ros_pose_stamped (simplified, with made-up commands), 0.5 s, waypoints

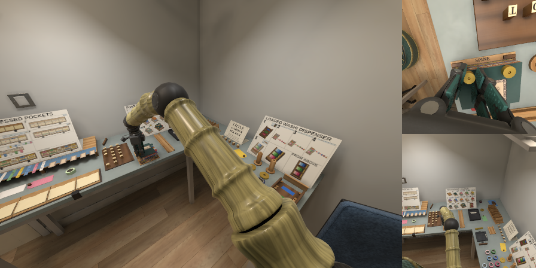R 965 -36 72, 1 0 -100, 95 -31 1, 21. Base. Head -29 30. Camera 130 -43 634, 76 -42 -50, -49 -87 0
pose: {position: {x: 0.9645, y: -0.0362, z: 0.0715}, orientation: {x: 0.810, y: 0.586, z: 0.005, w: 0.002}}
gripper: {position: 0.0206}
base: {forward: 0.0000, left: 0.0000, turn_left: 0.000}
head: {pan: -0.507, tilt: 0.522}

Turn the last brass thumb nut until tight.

pose: {position: {x: 0.9647, y: -0.0367, z: 0.0711}, orientation: {x: 0.891, y: 0.454, z: 0.005, w: 0.003}}
gripper: {position: 0.0163}
base: {forward: 0.0002, left: 0.0000, turn_left: 0.001}
head: {pan: -0.496, tilt: 0.522}
